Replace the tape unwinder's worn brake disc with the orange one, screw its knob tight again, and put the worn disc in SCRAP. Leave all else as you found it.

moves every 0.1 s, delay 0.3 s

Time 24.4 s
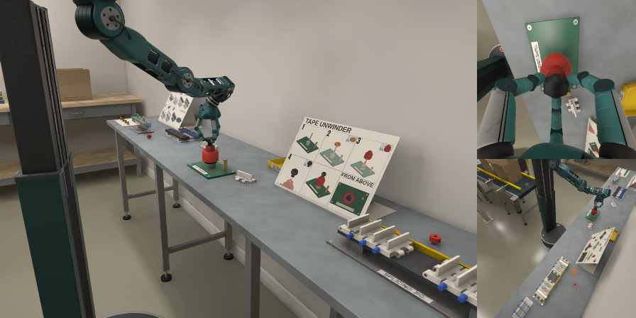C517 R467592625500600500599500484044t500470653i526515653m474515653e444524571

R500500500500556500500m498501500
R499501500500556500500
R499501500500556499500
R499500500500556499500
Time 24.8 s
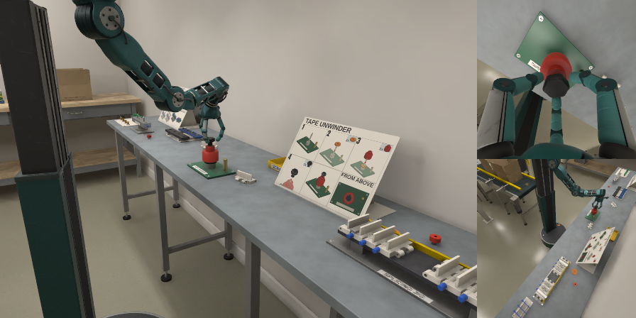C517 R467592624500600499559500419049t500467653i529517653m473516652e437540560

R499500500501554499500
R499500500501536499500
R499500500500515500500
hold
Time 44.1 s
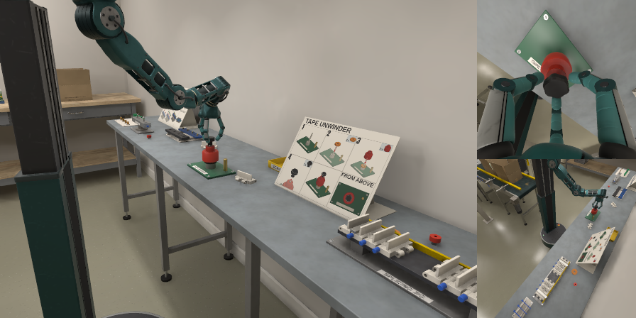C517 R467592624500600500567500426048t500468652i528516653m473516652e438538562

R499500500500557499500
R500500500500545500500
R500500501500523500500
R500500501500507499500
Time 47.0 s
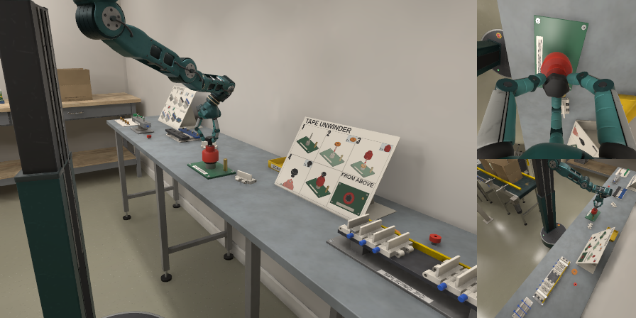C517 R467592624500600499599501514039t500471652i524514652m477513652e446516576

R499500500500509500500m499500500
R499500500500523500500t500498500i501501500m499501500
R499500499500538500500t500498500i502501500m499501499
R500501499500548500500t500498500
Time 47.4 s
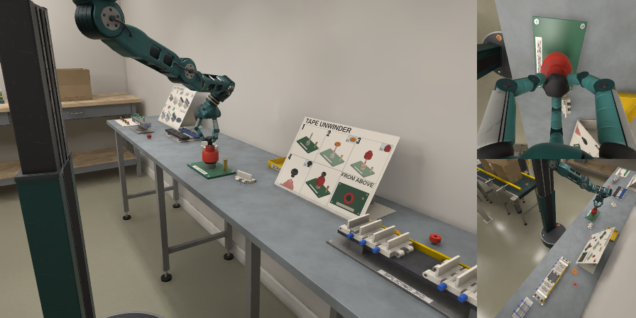C517 R467592624500600500600500510042t500470652i525515652m475514653e446517576

R500501499500554500500t500499500m499500499
R500500499500556500500
R499500499500557499500
R499500500500557499500m498501500
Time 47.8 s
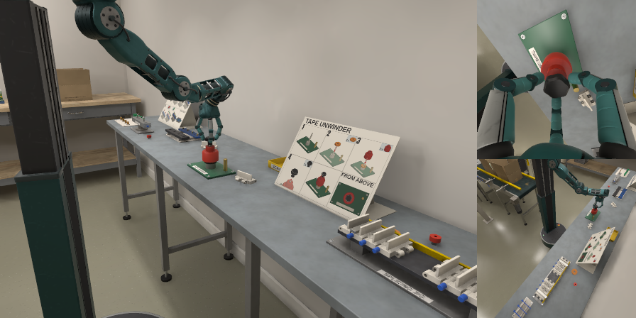C517 R467592624500600499590500456046t500468652i527516652m474515652e442531567

R499501500501557499500i501500500m498501501
R499500500501557500500t500499500
R499500500500557500500
R500500500500543499500
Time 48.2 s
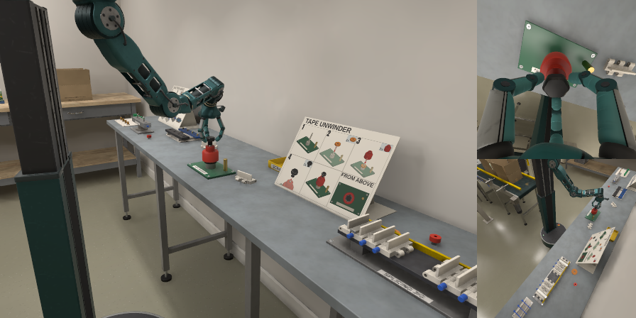C517 R467592624500600499530499405047t500468652i528516652m473516652e434544557

R500500500500521499500
hold
hold
hold
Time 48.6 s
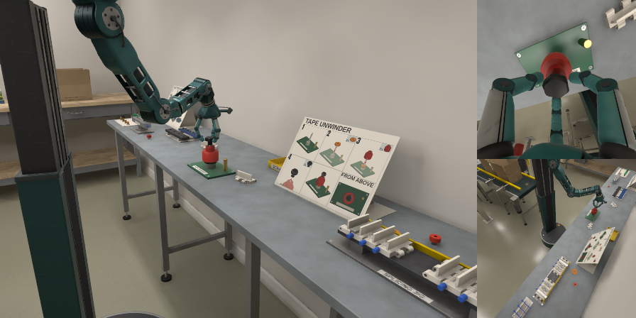C517 R467592624500600500464500407049t500467652i528516652m471517653e426550554

R500500500500500500500
Rt500503500i498499500m503498500
R499500500500499500500t500505500i496498500m505497500
R499500500500497500500
R500500500500495500500t500505500i496498500m505497500
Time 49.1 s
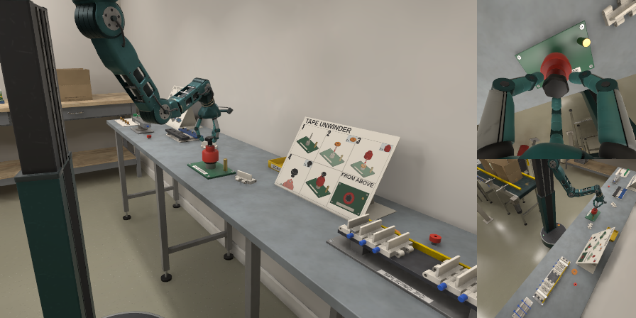C517 R467592624500600500462500407049t500467652i528516652m471517653e426550554

R500500500500489500500t500501500i499499500m502499499
R500500499499472500500t500507497i492495497m509495496
R500500499499454501500t500511495i486492494m515491493
R501499500500445501500m513492494
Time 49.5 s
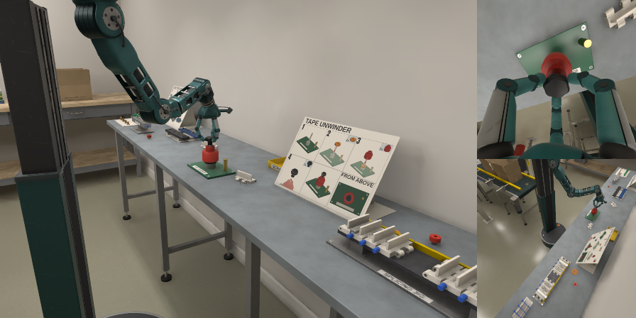C517 R467591624500600500467500406042t500471653i526515653m475514653e426550554

R501499500501443501500t500512496i485491494m514492494
R501498500501442501500t500513496i484490493m516491493
R500498500500442501500t500514495i483490492m517490492
R500498500500443501500
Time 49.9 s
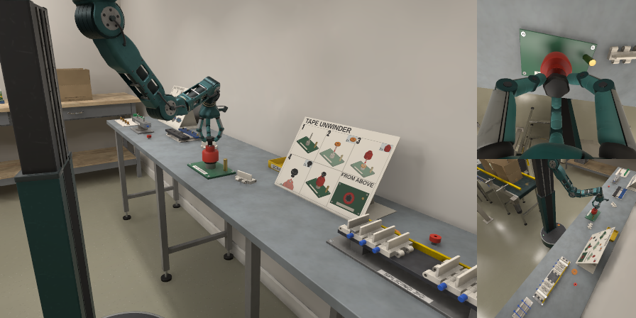C517 R467592624500600499529499404040t500472652i525514652m476514652e431547556

R500498501500444501500
R500498501500450501500
R500498501500456500500
R499497500500465500500
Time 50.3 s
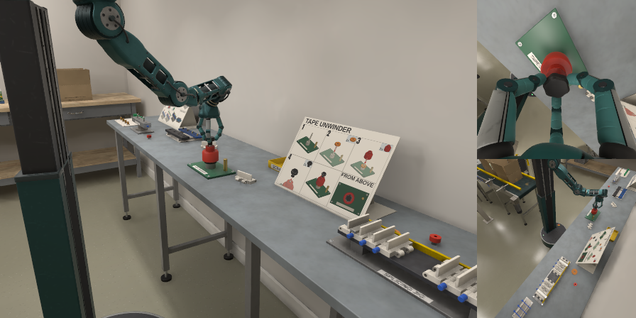C517 R467592624500600500590500456039t500472652i524514652m477513652e440536564

R499497500500480500500
R499498500500493500500
hold
hold
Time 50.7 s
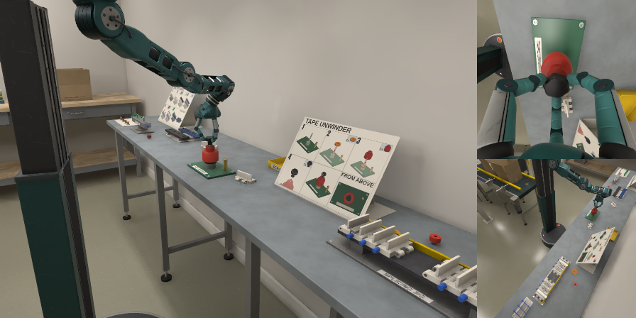C517 R467591624500600500599500511039t500472652i524514652m477514652e445520574

R499499500500501500500t500508497i490494496m510494496
R499500500500502500500t500501500i498499500m502499500
R499500500500504500500t500499500i501500500m499500500
R500500500500509500500t500498500i501501500m499501500
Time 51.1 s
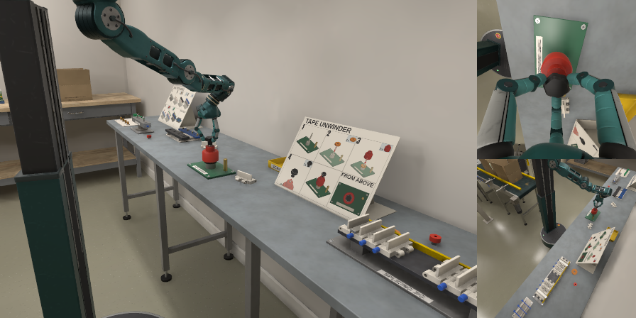C517 R467591624500600500599500513039t500472652i525514652m477514652e446518575

R500501500500524500500t500498500i501501500m499501500
R500501500500538500500t500498500i502501500m499501500
R500501499500548500500i501501500
R500500499500553500500m499501499
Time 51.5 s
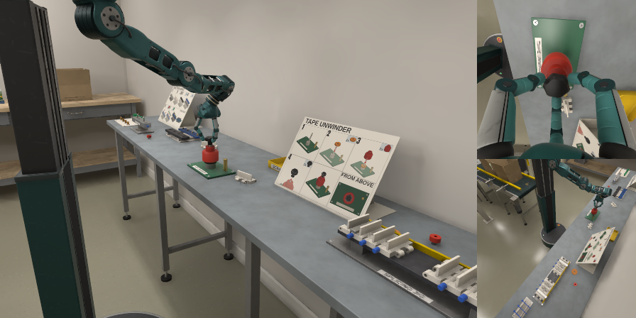C517 R467591624500600500600500504044t500470652i526515652m474515653e445519574

R499500499500557500500
R499500499500557500500m498501500
R499501500500557499500t500499500i501500500
R499501500500557499500
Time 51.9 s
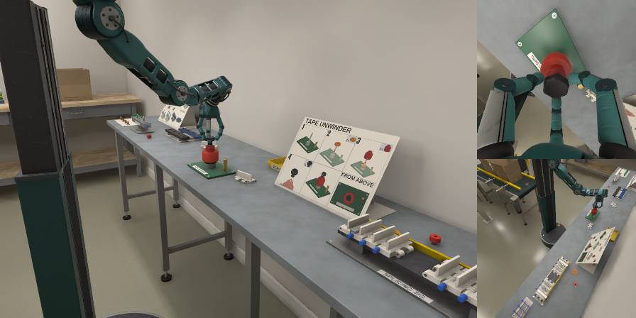C517 R467591624500600499579500439046t500468653i527516652m473515652e440535564

R499500500501557499500
R499500500501557499500
R499500500500543500500
R500500500500521500500i501500500
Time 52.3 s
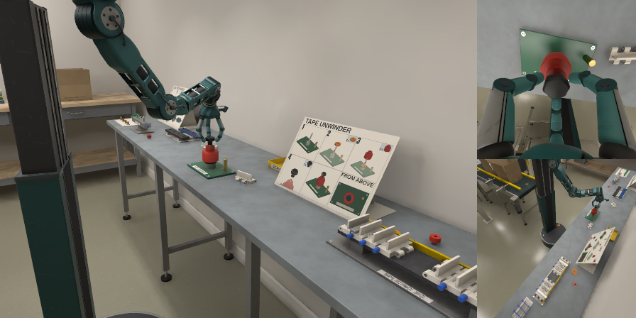C517 R467592624500600499510499401048t500467653i528516652m472516652e431546556

hold
hold
hold
hold
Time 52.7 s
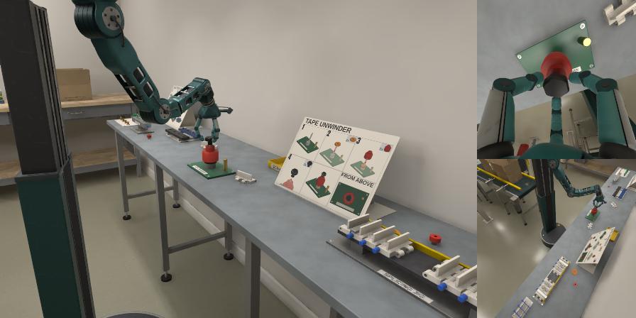C517 R467591624500600500462500407049t500467653i528516652m472516652e426550554

hold
hold
hold
Rt500504500i497498500m503498500
R500500500500498500500t500505500i496498500m504497500
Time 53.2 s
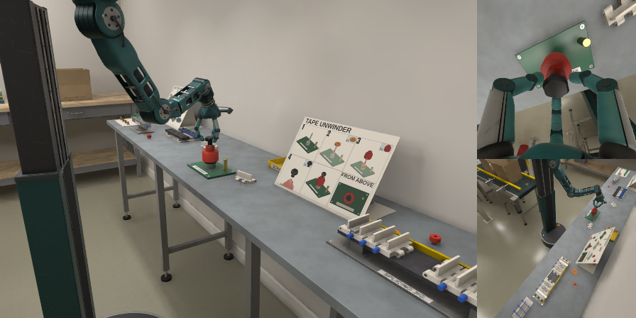C517 R467591624500600500463500407049t500467653i529517652m472516652e426550554

R500499500500496500500t500505500i496498500
R500499499500490500500t500501500i496498500m504497500
R500499499500473500500t500503499i497498499m503498499
R500499499500455500500t500509497i491495496m510494496
R501499500500445500500t500515494i485491493m516491492
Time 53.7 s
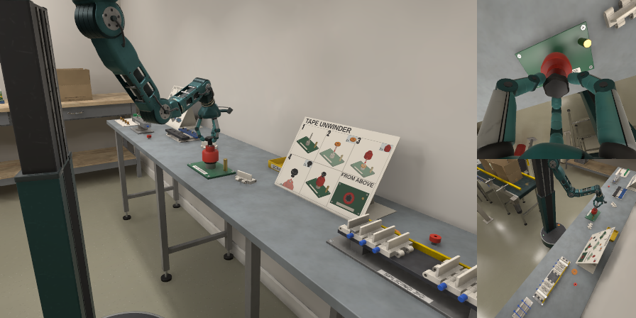C517 R467591624500600500466500406043t500470653i526515653m474515653e426550554

R501499500500443501500t500516494i483490492m518490492
R500498500500443501500m517490492
R500498500500443500500
R500498500500443500500
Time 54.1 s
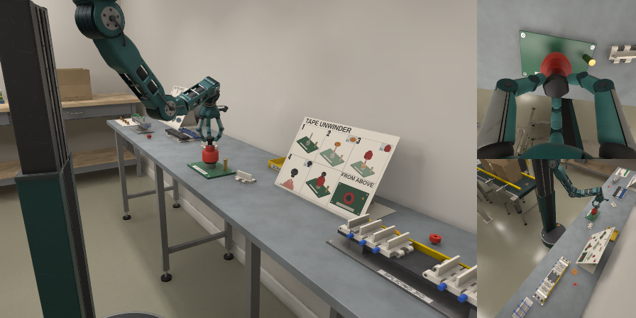C517 R467592624500600499528499404040t500471652i524514652m476514652e431547555

R500498500500444501500
R500497500500448501500
R500497500500454501500
R500497499500463500500
